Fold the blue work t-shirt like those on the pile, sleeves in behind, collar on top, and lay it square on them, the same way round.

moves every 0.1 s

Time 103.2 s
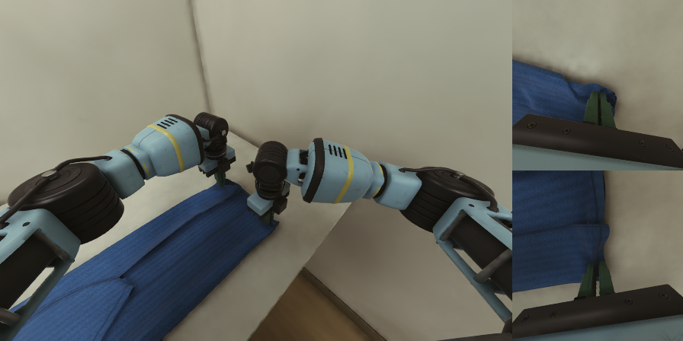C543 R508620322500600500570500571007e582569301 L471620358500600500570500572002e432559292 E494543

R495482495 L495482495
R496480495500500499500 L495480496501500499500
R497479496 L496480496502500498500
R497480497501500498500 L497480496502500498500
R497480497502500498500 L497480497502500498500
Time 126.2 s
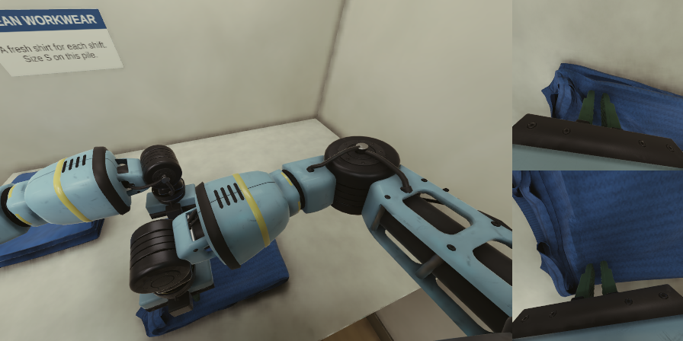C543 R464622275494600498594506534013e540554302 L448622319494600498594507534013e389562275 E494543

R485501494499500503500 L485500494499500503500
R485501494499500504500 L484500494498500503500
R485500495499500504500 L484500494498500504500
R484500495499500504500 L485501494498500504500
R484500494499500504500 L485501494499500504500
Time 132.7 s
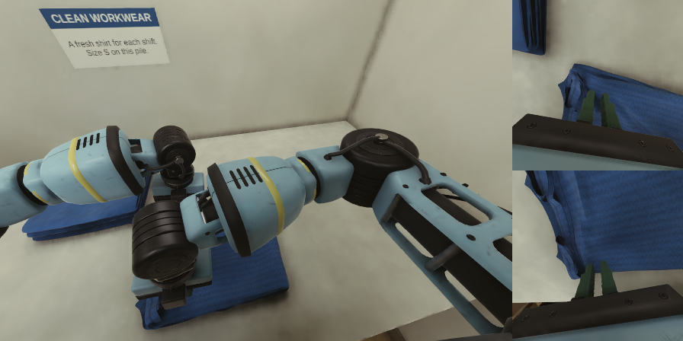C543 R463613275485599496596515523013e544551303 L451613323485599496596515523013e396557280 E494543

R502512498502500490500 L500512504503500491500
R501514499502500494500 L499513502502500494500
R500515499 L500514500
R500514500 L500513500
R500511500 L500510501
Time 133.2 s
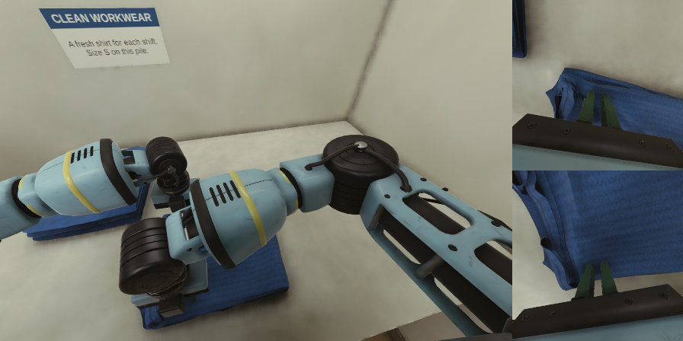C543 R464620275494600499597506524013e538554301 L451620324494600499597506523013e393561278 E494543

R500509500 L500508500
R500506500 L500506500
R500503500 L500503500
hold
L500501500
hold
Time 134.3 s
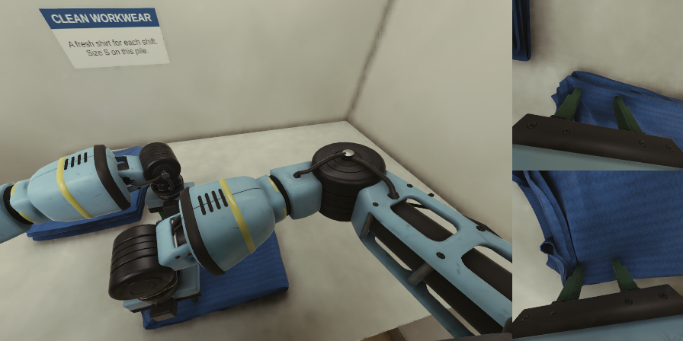C543 R459623274494600499597506524058e534556300 L447622323494600498597506524065e389562275 E494543

R486501496500500500540e488498495 L487500496500500500540
R487501497500500500537 L488501497500500500531
R489501497 L489501497
R491501498 L490500497
R494501499
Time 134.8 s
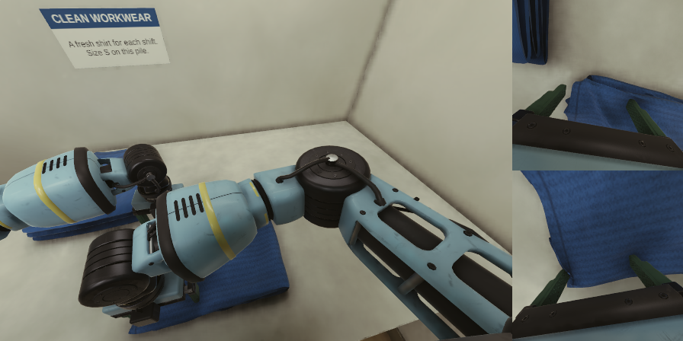C543 R453623272495600499597505524110e528555297 L440622321495600499597505523110e384561271 E494543

L497501500
hold
L499501500
hold
hold
R499489500 L500489500
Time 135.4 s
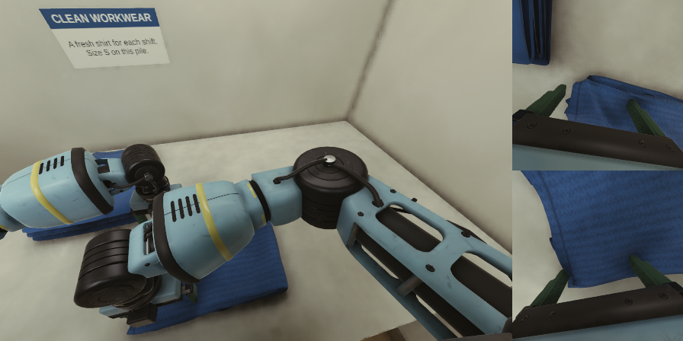C543 R452622272495600499597505524110e527555296 L440622321495600498597505524110e384561271 E494543

R500477500 L500478500
R500471500 L501472501
R501473500 L501475500
R500482500 L501483500
R500494500 L500494500
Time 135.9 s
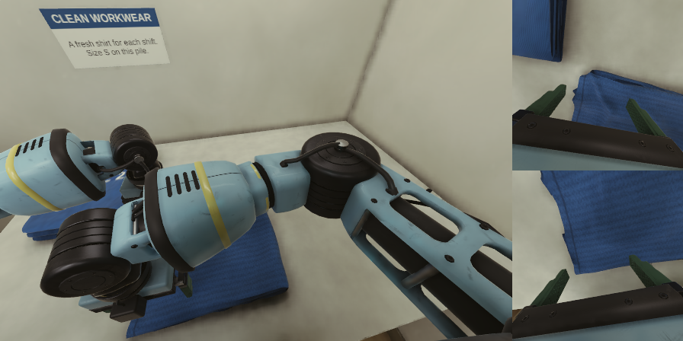C543 R452610272494600499597506524110e528550297 L440610321494600499597506524110e384556271 E494543

hold
hold
R507497502500500500460e506495503 L507497502500500500460
R514494503500500500460e513492506 L514494504500500500460
R520492505500500499460 L520491506500500499460
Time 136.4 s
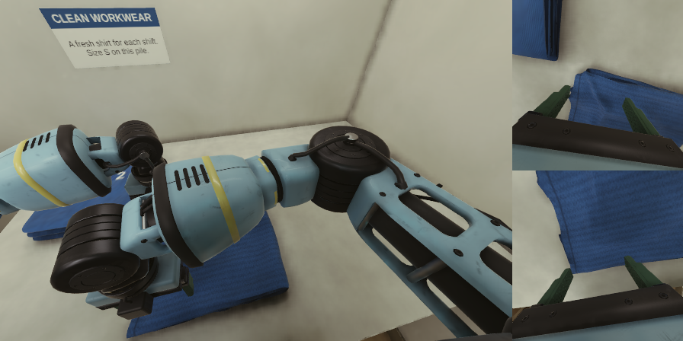C543 R456609273494600499597506524087e531548299 L444608322495600498597505524089e386556273 E494543

R524490506500500498461 L524490507500500499460
R528488507 L528489507501500498474
R532486508500500498500 L532487508501500498500
R534486508501500498500 L534486510501500498500
R535487509501500497500 L535486510500500498500
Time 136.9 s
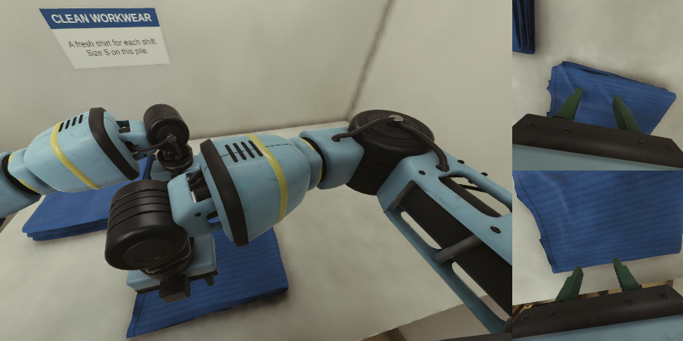C543 R472602277498600500597502524055e544544303 L460602327498600500597502524056e397554281 E494543

R536489509e533489506 L535489510500500498500
R536492509500500498500 L536493510501500498500
R536497509 L536497510
R536501509 L536501510
R536505509 L536504509
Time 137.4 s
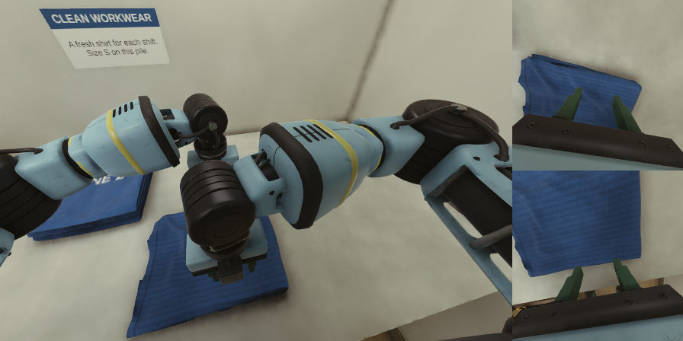C543 R492600282500600500597500524055e563541306 L479600332500600500597500524056e413553289 E494543

R535506508 L535506509500500500500
R531506507 L531506508
R527506506 L527506507
R522505505 L522505506
R518503504 L517504505
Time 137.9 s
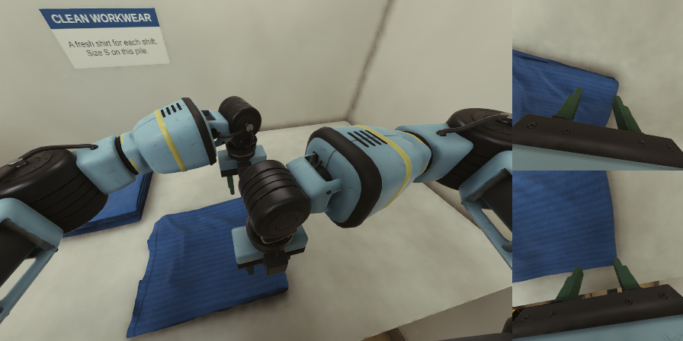C543 R506603285500600500597500524055e580544304 L494603336500600500597500524056e429553292 E494543

R510501503 L509502503
L503500501
hold
hold
R501503500500500501496e501497499 L501502500500500501496
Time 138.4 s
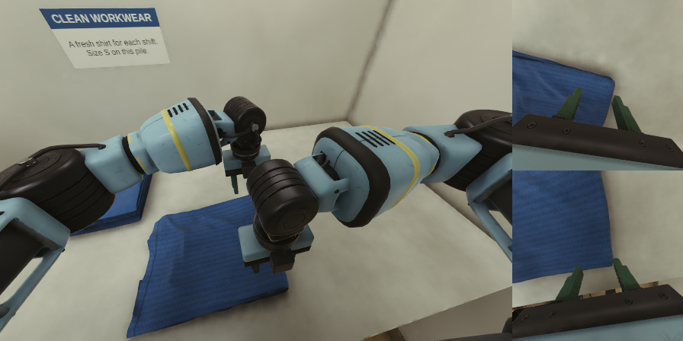C543 R508603285500600500597500524055e583544304 L496603336500600500597500524056e432553293 E494543

R503506501e506501499 L503505500
R504508501499500502500e509506498 L505509500499500502500
R505511501499500504500 L506512500499500503500
R506514501499500505500 L508514500499500504500
R507516501499500505500 L509516500499500505500
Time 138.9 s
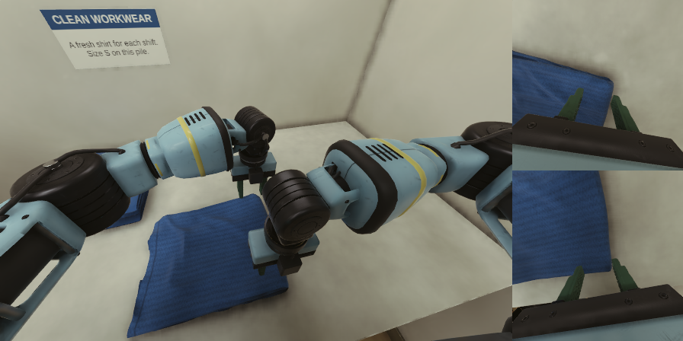C543 R511609286494600499597506524051e589548302 L499609336494600498597506524052e437555293 E494543

R507515502499500504500 L508514500499500505500
R506513501499500503500 L507512500499500504500
R504509500499500503500 L505510500499500503500
R503506500 L503507500500500502500
R502503501500500501500 L502503500
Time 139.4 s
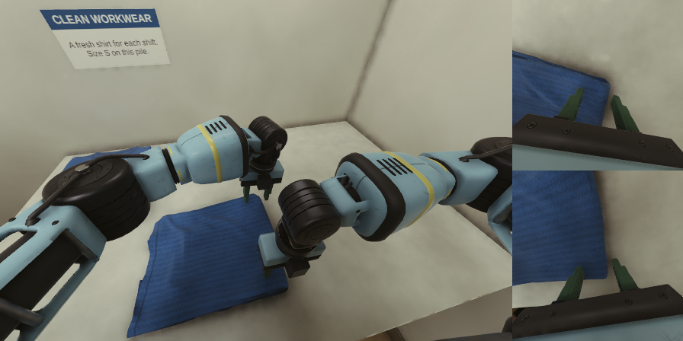C543 R513614287489599497597512523051e595553300 L502614336488599497596512524052e445557292 E494543

hold
hold
hold
R500505500 L500505500
R500510500 L500509500
R500512500 L500511500
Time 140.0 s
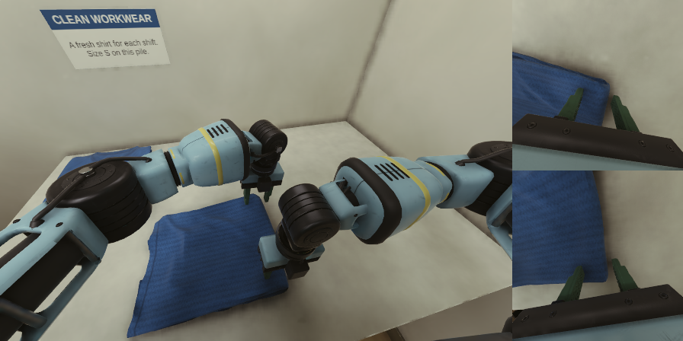C543 R513617287488599497596512523051e595554300 L502617336488599497596512524052e445558292 E494543

R500510500 L500510500
R500511500 L500510500
R500511500 L500510500
R500511500 L500511500
R500510500 L500510500
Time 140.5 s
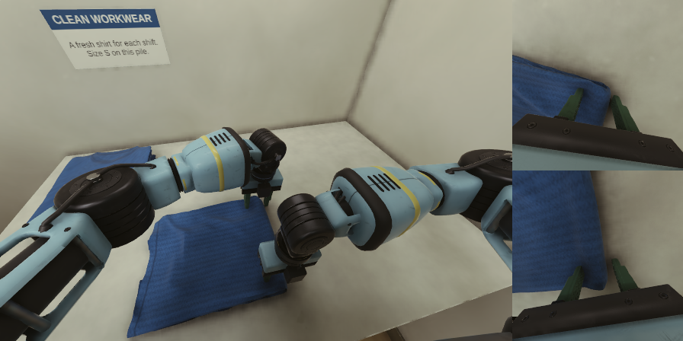C543 R513623287488599497596512524051e595558299 L502622336488599497596512524052e446561292 E494543

R500507500 L500506500
hold
L500501500
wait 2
R500500500500500500497 L501500501500500500497
R501500501
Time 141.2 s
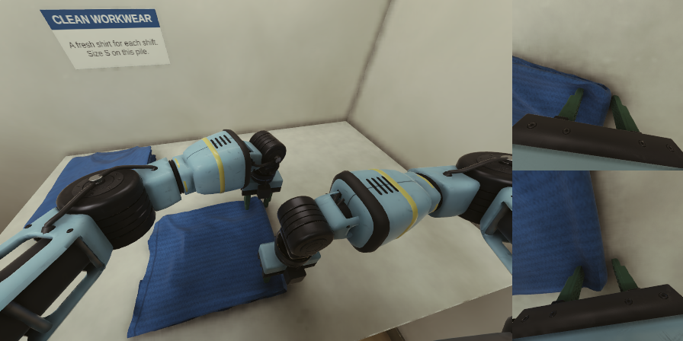C543 R513624287488599497596512524051e595559299 L502623337488599497596512524051e446562292 E494543

R501500501500500500497 L501500500500500500497
R501501501 L501501500
R501501500500500500497 L502501501500500500497
R502501500
R502500500500500499497 L501500501500500500497
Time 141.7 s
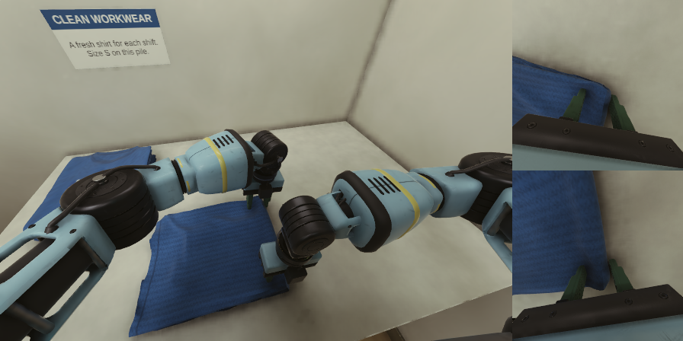C543 R514624287488599497596513524043e596559299 L503623337488599497596512524043e447562292 E494543

L501499500
R501500501500500500497 L501499500500500499497
L501500501
R502501500500500500497 L501501501500500500497
L502500500
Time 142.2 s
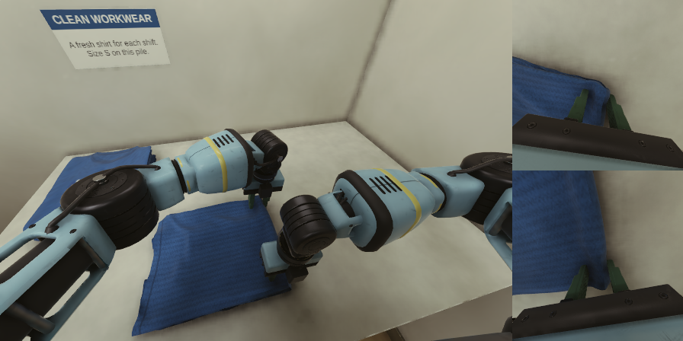C543 R514624287488599497596512524034e597559299 L503623337489599497596512524034e448561292 E494543

R502501501500500500497 L502500500500500500497
Re500496501
R501500500500500499497 L501500501500500500497
R501500500 L501500501
R501500501500500500497 L502500501500500500497
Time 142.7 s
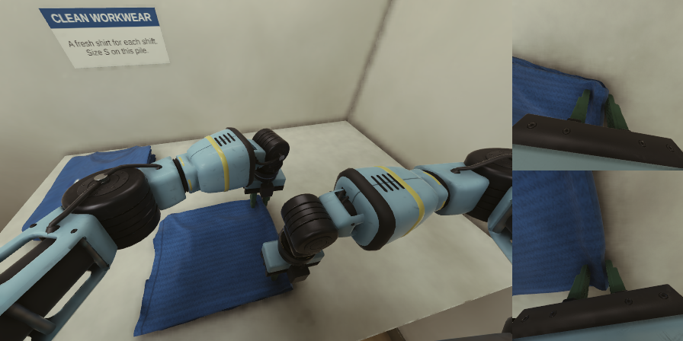C543 R515623287489599497596512524029e597557299 L504622337488599497596512524029e449561292 E494543

R502501500
R502501500500500500497 L501500500500500500497
L501500500
R501501500500500500497 L502500501500500500497
hold
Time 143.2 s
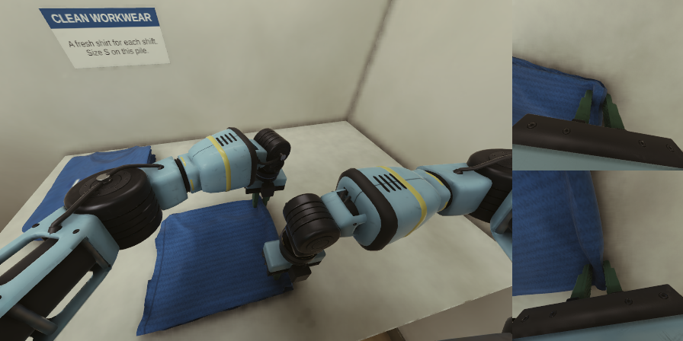C543 R515623287488599497596512523022e598557298 L504622337488599497596512524021e450561292 E494543

R502501500500500500497 L501500500500500500497
L501500500
R501500501500499499497 L501500501500500500497
L502501501
R501501500500500500497 L501501501500500500497
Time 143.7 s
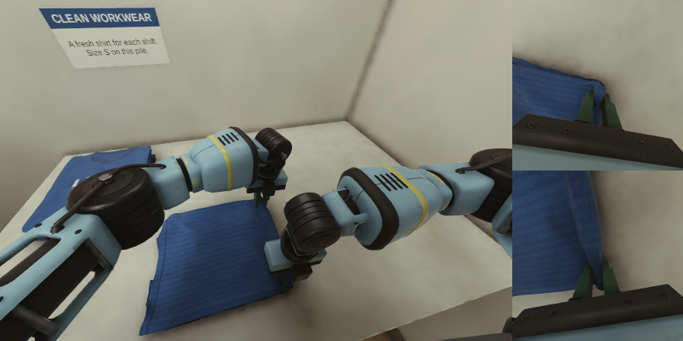C543 R516623287489599497596512524017e598557298 L505622337488599497596512524016e451561291 E494543

hold
L500501500500500500497
hold
hold
hold
R500501500500500500492 L500501500500500499494
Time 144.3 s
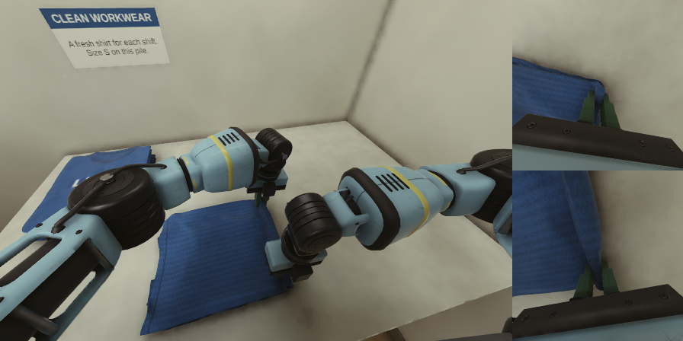C543 R516623287488599497596512523016e599557298 L505622337488599497596512524012e451561291 E494543

R500501500500500500492 L500501500500500499494
R500501500500500500493 L500501501500500500500
R500502500500500499495
R500502500500500499495
R500502500500500500495
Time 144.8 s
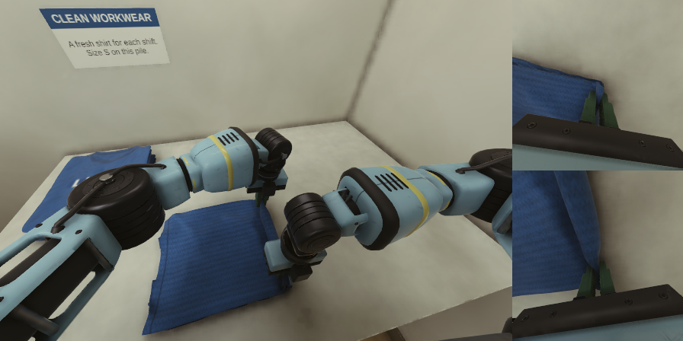C543 R516623287488599497597512523009e598557298 L505622337488599497596512524008e451561291 E494543

hold
L500501500
hold
hold
R499497500500499499500 L498497500500500499500
R498492499500499498500 L496492499
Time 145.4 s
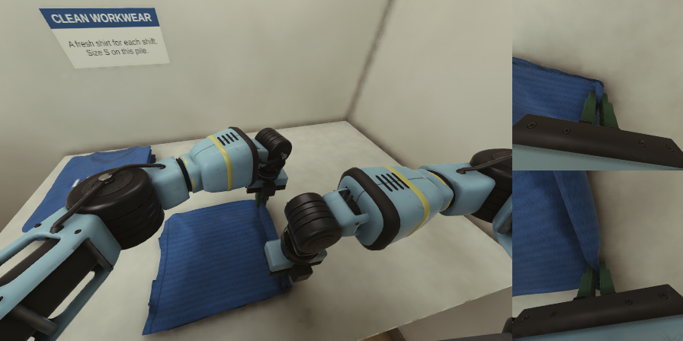C543 R516622287488599497596512524009e598557298 L505621337489599497596511524008e450561292 E494543

R496488499501500497500 L494488499501500498500
R495484498501500497500 L493485499501500497500
R494481498501500497500 L492482499501500496500
R493478499501500496500 L492480498501500496500
R493477499500500496500 L492478498501500496500
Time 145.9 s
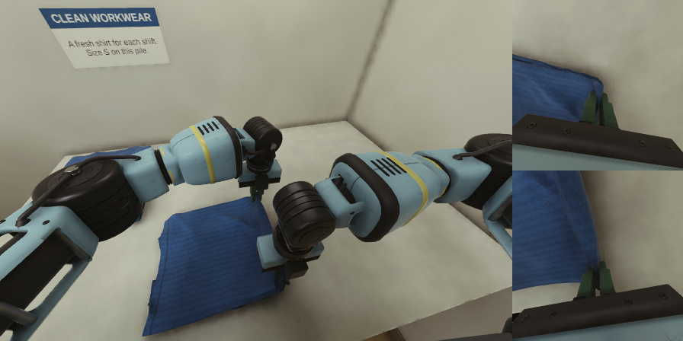C543 R513613287494600499597506524008e592551301 L501613336495600499597506524008e440557293 E494543

R492476498500500497500 L491477498500500497500
R492477498501500497500 L491477498500500497500
R493477499501500497500e484481503 L492476499501500497500
R493477499500500497500 L493477499501500497500
R492476498500500497500 L493476499
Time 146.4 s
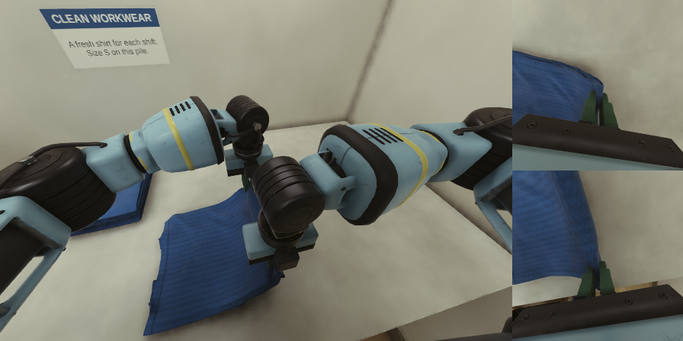C543 R509601286500600500597500524008e584542303 L497601336501600500597499524008e432552293 E494543

R492477498501500497500 L492477498500500498500
R492476499501500497500 L492476499501500497500
R492477499501500497500 L492477499501500496500
R492476498501500497500 L493477499500500497500
R494476499500500497500 L493476499500500497500
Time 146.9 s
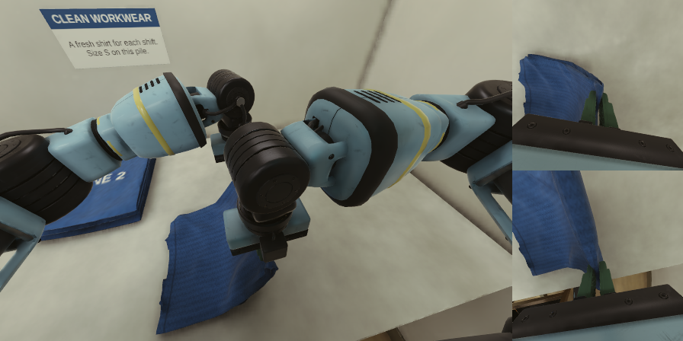C543 R505588285505600502597494524008e577534304 L493588335506600501597494524008e426547292 E494543

R495476500500500497500 L493475499501500497500
R496476501501499497500 L494476501501499497500
R496476502501499496500 L495476502501499497500
R498475503501499496500e491479495 L496475502501498496500
R499475503501498496500e495474493 L496475503501498496500
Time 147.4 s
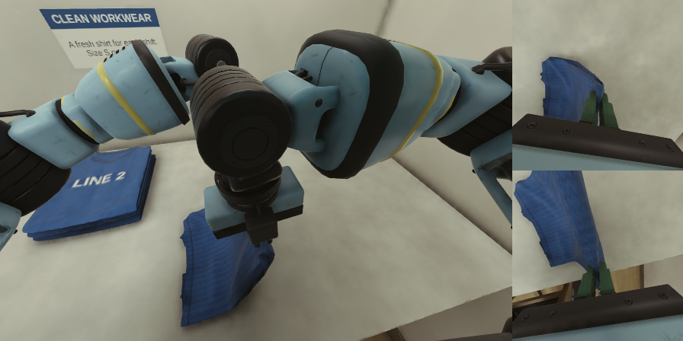C543 R503575286512599503596488525008e571525302 L490575335512599503596488525008e422541291 E494543

R499475503501498496500e496471491 L495475503501498496500
R499475503501498496500e494474491 L495475503501498496500
R498476503501498496500e494475490 L495476503501498497500
R499475504501498496500e493474488 L496475503501499497500
R499475504501499496500e495478489 L497476503501499496500
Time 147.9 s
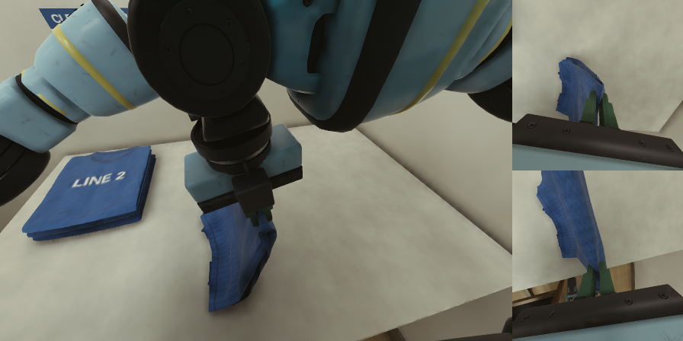C543 R502562288518598505594481529008e568511297 L487562337518598505594482528008e420536290 E494543

R499475503501499497500e494483491 L496475503502498496500
R499476504501498496500 L495476504502498496500
R499477507501497496500 L494476505501498496500
R500478510502496495500 L493478507502495495500
R502479513503494494500e491496498 L492479509503493494500
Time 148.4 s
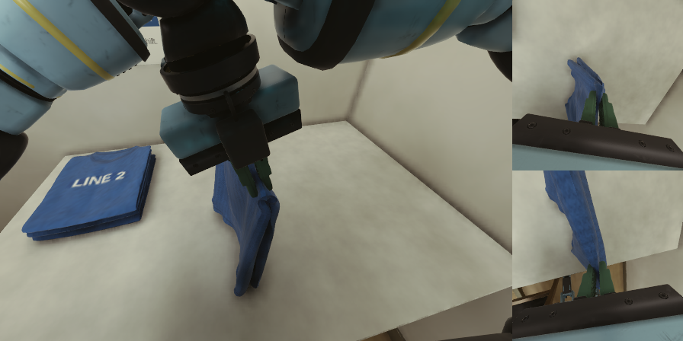C543 R502549291525597508591474532008e564504293 L484549339525596509591474532008e418530288 E494543

R502479515503492493500 L491479511503492494500
R502480517503492493500 L490480512503492494500
R503481517503492493500e494484489 L490482512503493493500
R503481517503492494500e496478484 L490481512503492493500
R501482517504492494500e495479484 L489482510503492494500
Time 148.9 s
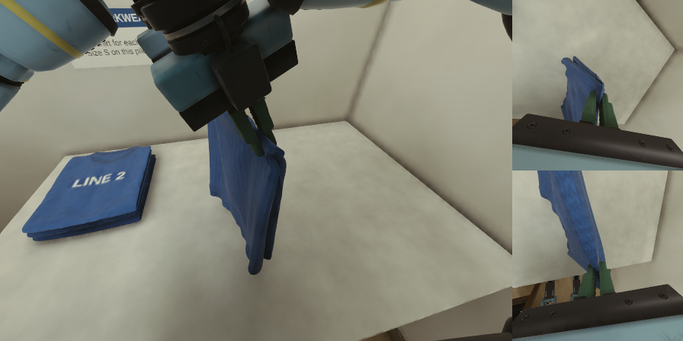C543 R503539300534592518582462543008e561498289 L479538345534592518582461543008e415527287 E494543

R500484517504492494500e493484486 L488484510504492494500
R499486518504492494500e493489490 L486486510504491494500
R498489518503491495500e493494494 L485490509504491495500
R496491517504491495500e493496496 L485491508504491496500
R496493517504491495500e493498497 L484493507503491496500
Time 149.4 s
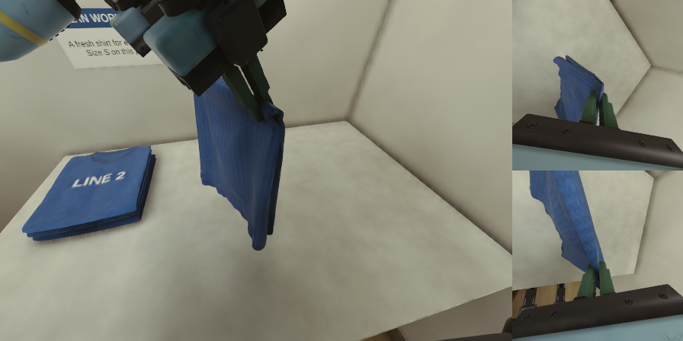C543 R502532310539587529570451552008e557493285 L472532350539587530570451552008e409527284 E494543

R496493517504491496500e494498497 L483492507504491495500
R495493517504491496500 L483493507504491495500
R495492517504491496500 L483493507504491496500
R496493517504490495500 L484493507503491496500
R496494517504490496500 L484494506503491496500
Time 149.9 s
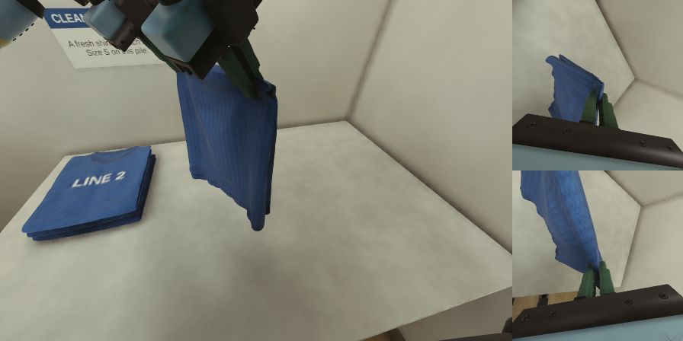C543 R500528319540582542557442559008e554492284 L463528354540582542557442559008e402527281 E494543

R495495516504491496500 L485495504504490497500
R495495516504491497500 L485496503504490497500
R494496515504490498500 L486496502504490497500
R495497515504490498500 L487497501504490498500
R495498515504490498500 L487497500505490498500
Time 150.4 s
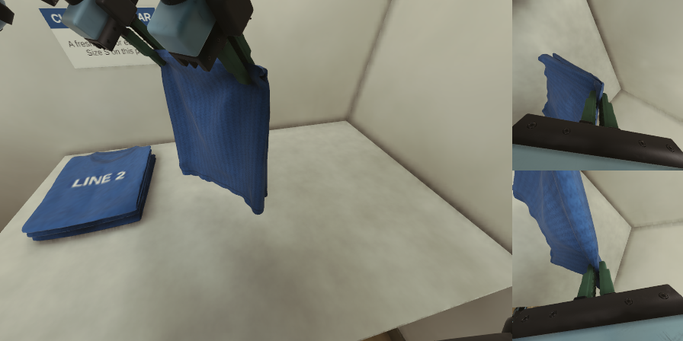C543 R497525328535576554543435563008e553493284 L455525356535576554542435563008e395529278 E494543

R495498515504491498500e502498499 L488498500504491498500
R494498515504491498500 L487498500504491498500
R494497515505490498500 L487498500504490498500
R494497515505490498500 L487498500504490498500
R494497515504490498500 L487497500504490498500
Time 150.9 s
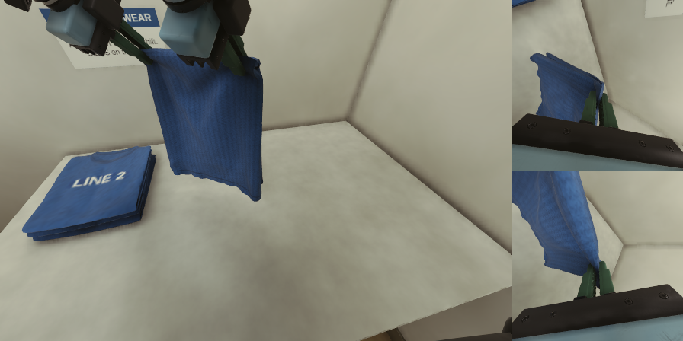C543 R494524336528570566530429564008e554493284 L448524356527570566529429564008e389530274 E494543

R494498515504490497500 L487497499504490498500
R495498515504490497500 L487497499504491498500
R495498514504490498500 L487498500504491498500e491500492
R495498512504491499500 L489498500504491498500e493497493
R496498510504492498500 L490498500503492499500e495498495
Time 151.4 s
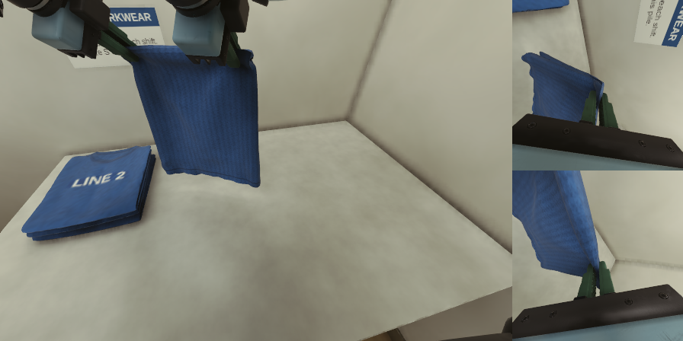C543 R491523343518565574516424563008e556494286 L442523355518564574515423562008e384530270 E494543

R496498509503494498500e503506506 L492498499503494499500
R497498507502496499500e502509508 L493499499502496499500
R499500504 L496500500
L498499500500499500500
hold
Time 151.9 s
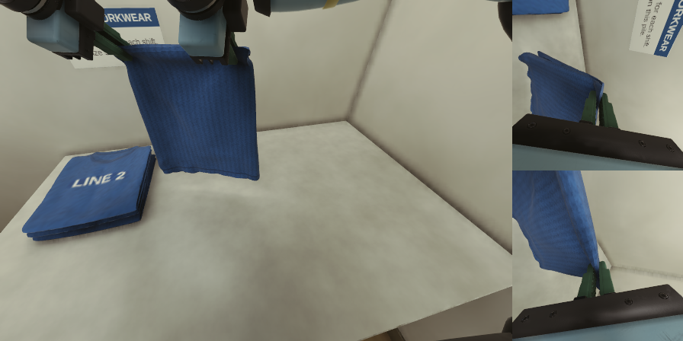C543 R490523346514562577511422561008e557497288 L439523355514562577511422561008e383531269 E494543

hold
hold
hold
hold
L500500500
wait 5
B501500503
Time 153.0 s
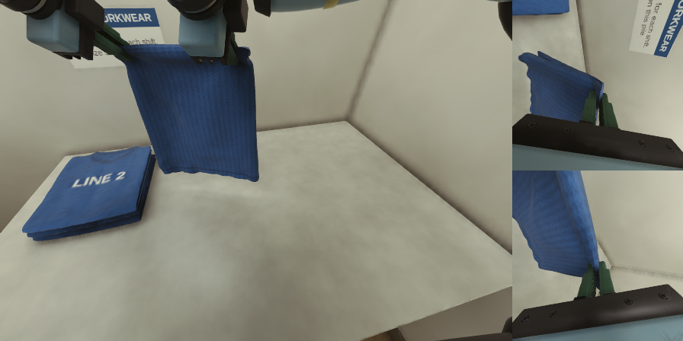C543 R490523346514562577511422561008e557497288 L439523355514562577511422561008e383531269 E494543

B507502514
R500500501 B516504531
B525507547
B531509559
B534510564
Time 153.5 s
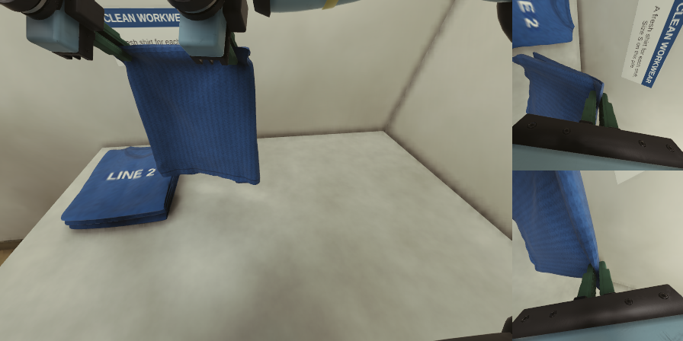C543 R490523347514562577511422561008e560497285 L439523355514562577511422561008e385530270 E494543

B533509564
B528508556
B522506544
B514504527
B506503512
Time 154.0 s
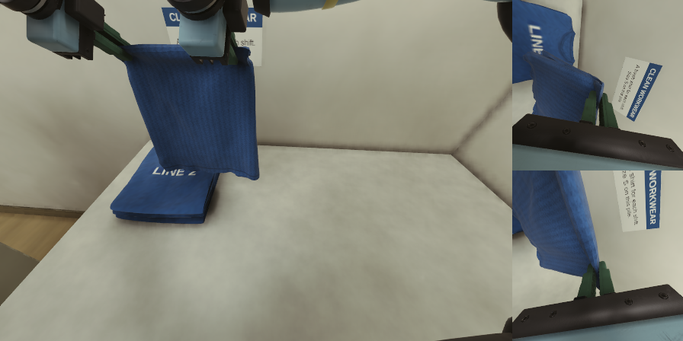C543 R490523347514562577511422561008e558497287 L439523355514562577511422561008e384530268 E494543

B503507511
B504514523
B508521535
B509523538
B508520533
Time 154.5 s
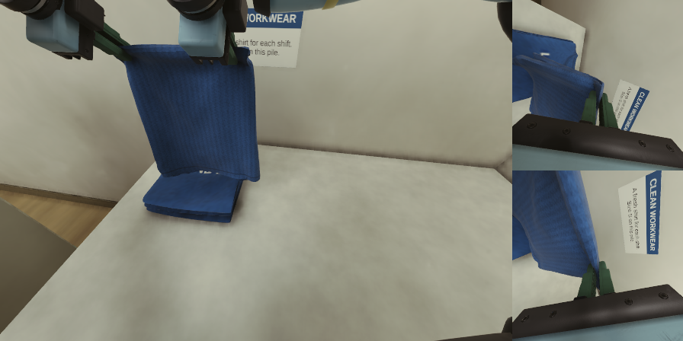C543 R490523346514562577511422561008e560497287 L439523355514562577511422561008e386530270 E494543

B505512520
hold
hold
hold
hold
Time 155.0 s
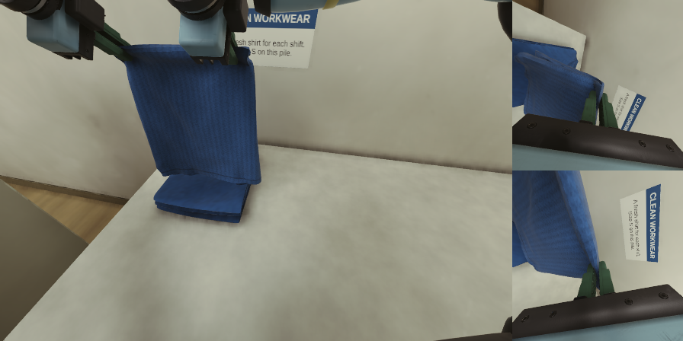C543 R490523347514562577511422561008e557497288 L439523355514562577511422561008e382531269 E494543

hold
hold
hold
hold
hold
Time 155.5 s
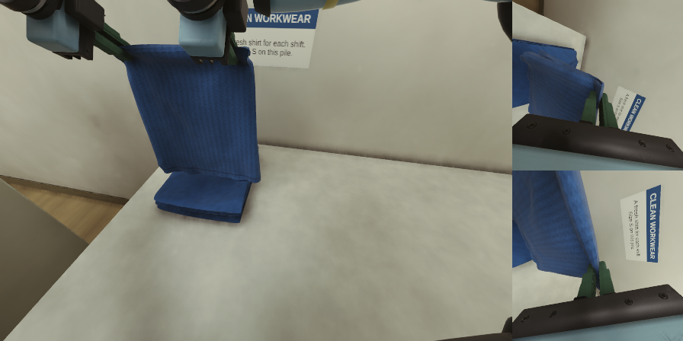C543 R490523347514562577511422561008e557497288 L439523355514562577511422561008e383531269 E494543

hold
hold
hold
hold
L500500500
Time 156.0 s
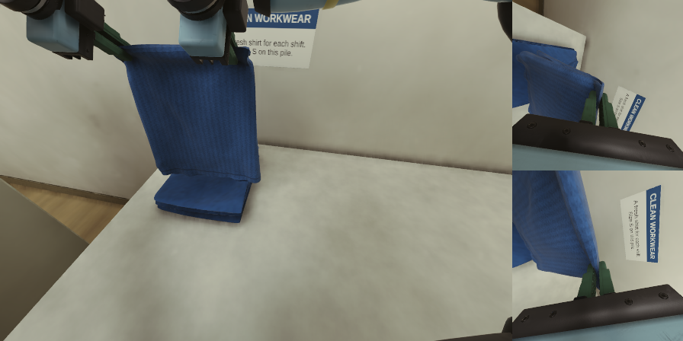C543 R490523347514562577511422561008e557497288 L439523355514562577511422561008e383531269 E494543

hold
hold
hold
hold
hold
